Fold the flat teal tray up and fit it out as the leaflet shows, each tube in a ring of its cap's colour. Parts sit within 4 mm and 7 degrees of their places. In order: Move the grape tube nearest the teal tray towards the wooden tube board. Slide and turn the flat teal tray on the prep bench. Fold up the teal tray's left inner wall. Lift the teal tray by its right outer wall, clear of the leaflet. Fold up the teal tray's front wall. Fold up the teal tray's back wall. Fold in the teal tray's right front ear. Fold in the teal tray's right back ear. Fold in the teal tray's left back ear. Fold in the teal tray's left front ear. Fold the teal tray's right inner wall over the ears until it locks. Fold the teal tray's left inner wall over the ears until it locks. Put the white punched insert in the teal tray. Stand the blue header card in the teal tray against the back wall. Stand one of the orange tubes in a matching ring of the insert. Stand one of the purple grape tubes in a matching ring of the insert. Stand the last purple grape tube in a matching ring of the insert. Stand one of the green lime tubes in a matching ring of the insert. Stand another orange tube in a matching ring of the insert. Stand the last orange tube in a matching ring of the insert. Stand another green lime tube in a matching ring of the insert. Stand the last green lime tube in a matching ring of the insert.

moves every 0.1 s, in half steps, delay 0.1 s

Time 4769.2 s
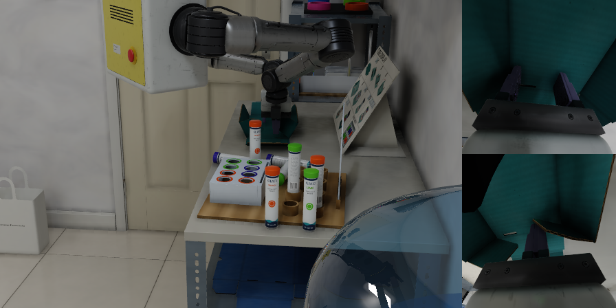C520 R535660750501599513599500489000e570574683 L537667794499599487400500506059e459608818

R487430483490494501540
R482444496486494500540
R476464509485496502540
R477478514485498502540
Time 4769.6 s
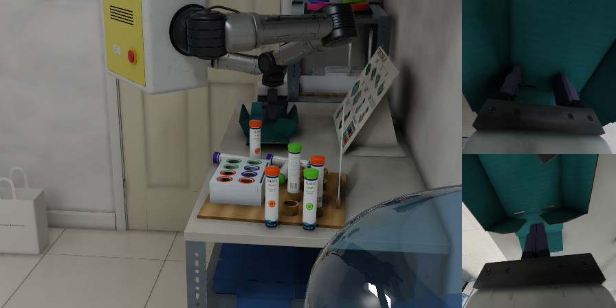C520 R531648749500600505600500493008e570565685 L537667794499599487400500506059e459608818

R484490511490500501540
R493498503496500500540
R499502497498500499540
R499502497500500500540
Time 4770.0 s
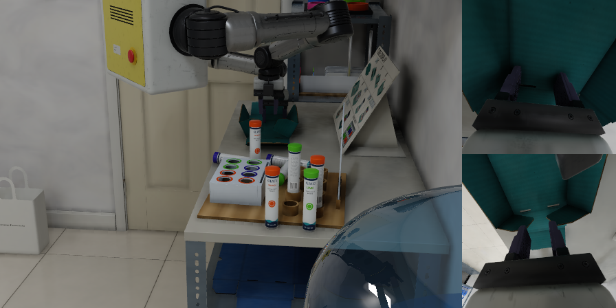C520 R529647751500600500600500493044e568565688 L537667794499599487400500506059e459608818

R498500499500500500540
R499500497500500500540
R499502497500500500532
hold
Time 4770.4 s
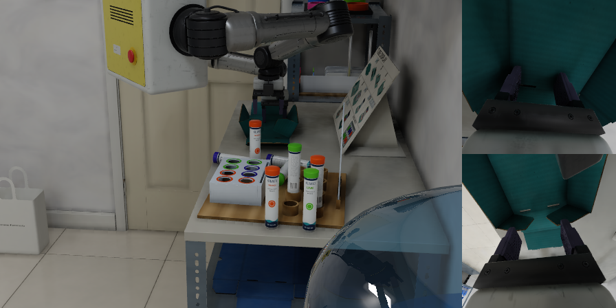C520 R529647751500600500600500493080e568565688 L537667794499599487400500506059e459608818

hold
hold
R501500498
hold
hold
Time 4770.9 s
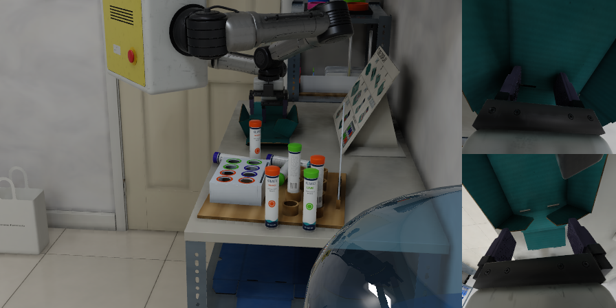C520 R529647751500600500600500493094e568565688 L537667794499599487400500506059e459608818

R499502497
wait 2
R501512494
R503524492500500500489 L497524498
R501522494 L498508499
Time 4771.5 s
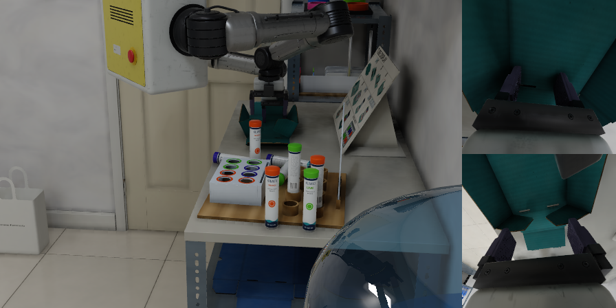C520 R530648750500600500600500493094e568567687 L537667794499599487400500506059e459608818

R499510497500500500475 L500488500497500501460
R500506500 L501460498498500499460
R499506502500498500465 L504434500498500499460
R501506503 L505426503
